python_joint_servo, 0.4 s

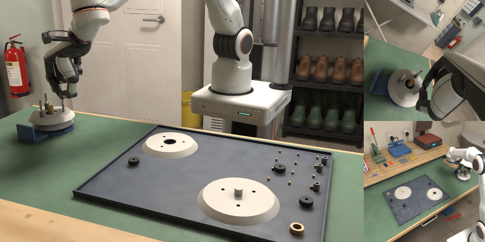R joints 15 28 88 -67 84 84, 611 -295 924, -1 -5 -100, -26 -96 6, 0, tips 25 50 154, 26 79 157, 9 64 91, -14 60 81, -31 59 74. Torso joints 440. Base. Camera 1359 528 1263, -81 -46 -36, -50 87 0
arm.servo_j([0.253, 0.491, 1.537, -1.175, 1.465, 1.466])
arm.gripper.move(0.000)
arm.move_thumb(0.025, 0.050, 0.154)
arm.move_index(0.026, 0.079, 0.157)
arm.move_middle(0.009, 0.064, 0.091)
arm.move_ring(-0.014, 0.060, 0.081)
arm.move_little(-0.031, 0.059, 0.074)
torso.move(0.440)
base.move(0.000, 0.000, 0.000)

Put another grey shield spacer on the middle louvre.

arm.servo_j([0.253, 0.533, 1.565, -1.170, 1.402, 1.541])
arm.gripper.move(0.001)
arm.move_thumb(0.026, 0.054, 0.153)
arm.move_index(0.027, 0.075, 0.155)
arm.move_ring(-0.015, 0.060, 0.081)
arm.move_little(-0.030, 0.058, 0.075)
